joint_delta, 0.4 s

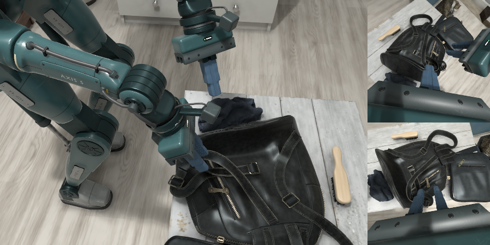R joints -5 -2 13 89 4 -55 162, 429 -293 631, 48 -4 -88, 4 -100 7, 26. L joints 26 -10 -54 62 19 -53 172, 445 -167 698, 29 -46 -84, -85 -53 -1, 0. Torso joints 403. Camera 422 -627 1185, -5 60 -80, 100 9 0

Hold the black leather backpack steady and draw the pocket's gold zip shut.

R508497498495492492501500 L506486504480493502506500
